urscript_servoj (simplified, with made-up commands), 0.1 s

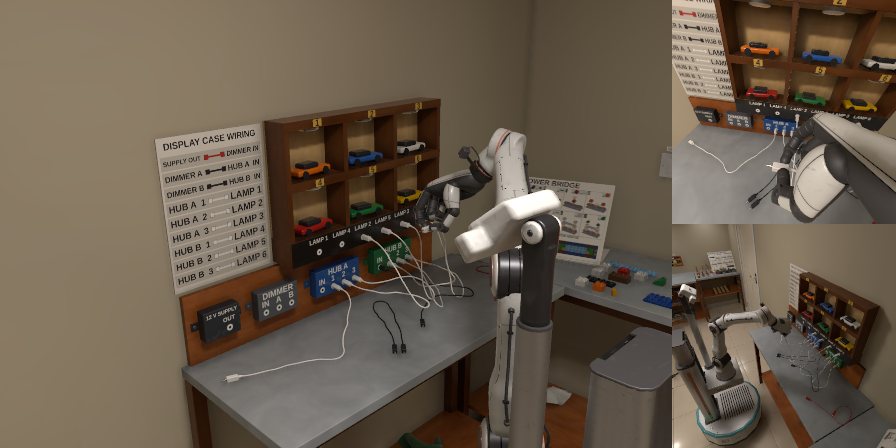R joints 52 5 65 3 116 -62, 482 -236 326, 5 47 -88, 98 -17 -4, 0, tips 25 53 154, 28 81 157, 9 64 89, -15 61 79, -31 59 72. Torso joints 290. Base. Camera -479 896 835, 73 -62 -31, -66 -75 -4
servoj([0.9058, 0.0931, 1.1362, 0.0513, 2.0237, -1.0764])
rq_move(255)
set_thumb([0.025, 0.053, 0.154])
set_index([0.028, 0.081, 0.157])
set_middle([0.009, 0.064, 0.089])
set_ring([-0.015, 0.061, 0.079])
set_little([-0.031, 0.059, 0.072])
set_torso([0.290])
set_base([0.000, 0.000, 0.0000])

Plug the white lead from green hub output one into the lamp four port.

servoj([0.8346, 0.0555, 1.0709, -0.0304, 1.9190, -0.7819])
set_thumb([0.027, 0.068, 0.147])
set_index([0.029, 0.066, 0.148])
set_base([0.000, 0.000, -0.0001])
